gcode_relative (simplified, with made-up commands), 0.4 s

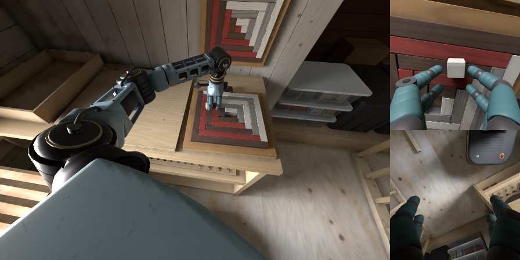R 310 -350 210, 0 0 -100, 0 100 0, 112, tips 19 -66 131, 19 66 131, -19 66 131, -19 -66 131. L 556 280 67, -1 0 -100, 78 63 0, 41, tips 18 28 131, 19 -28 131, -19 -28 131, -19 28 131. Base. Head 38 55. Camera 112 47 553, 45 35 -82, 61 -79 0

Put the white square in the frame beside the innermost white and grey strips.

T2 G91 G1 X0.1 Y0.3 Z-0.3 A0.0 B0.0 C0.0 S28.7
T2 M100 (thumb) 0.0 -6.1 0.0
T2 M100 (index) 0.0 6.1 0.1
T2 M100 (middle) 0.0 5.1 -0.2
T2 M100 (ring) 0.0 -5.1 0.1
